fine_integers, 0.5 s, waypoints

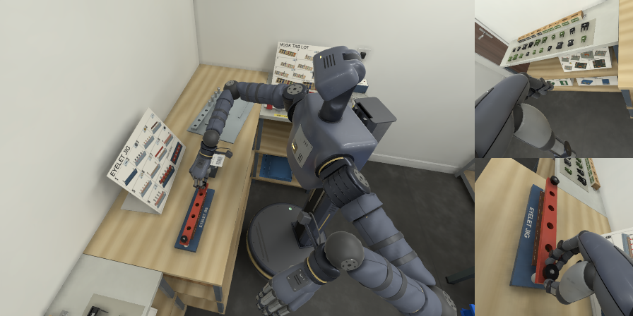R 496 -80 81, -1 0 -100, 65 76 0, 18, tips 12 30 124, 24 64 125, 5 64 125, -10 40 59, -21 40 53. L 328 442 316, 0 0 -100, -97 -26 0, 96, tips 15 12 123, 21 -106 124, 4 -106 125, -13 -107 122, -28 -104 102. Base. Camera 475 559 990, -13 -64 -76, -98 17 2
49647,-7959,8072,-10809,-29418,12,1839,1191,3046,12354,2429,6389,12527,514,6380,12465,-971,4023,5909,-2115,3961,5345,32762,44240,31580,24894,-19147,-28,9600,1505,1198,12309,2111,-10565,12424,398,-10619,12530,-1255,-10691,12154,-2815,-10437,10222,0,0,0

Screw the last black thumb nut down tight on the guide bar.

49695,-8039,8123,-13451,-28306,3,414,1991,5746,11254,2133,4937,12002,511,5032,11840,-975,4124,5707,-2138,4130,5126,32808,44172,31605,24898,-19150,-27,9600,1503,1197,12309,2112,-10565,12424,398,-10618,12530,-1257,-10691,12154,-2817,-10436,10223,-7,0,3
